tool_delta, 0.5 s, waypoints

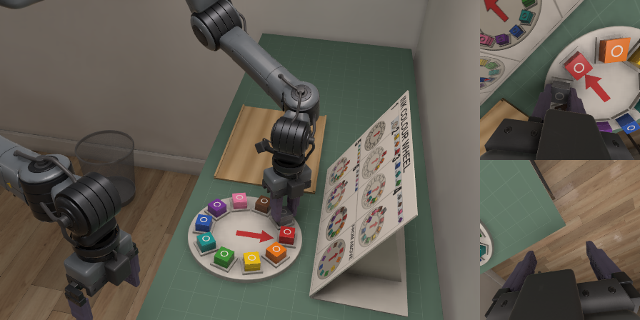R -198 684 515, 0 100 0, -53 0 -85, 94. L 115 795 844, 0 100 0, -90 0 -44, 31. Base. Camera 1641, 1 61 79, 100 -2 0

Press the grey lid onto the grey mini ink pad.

R500500500 L500500506500500500515 B500500500
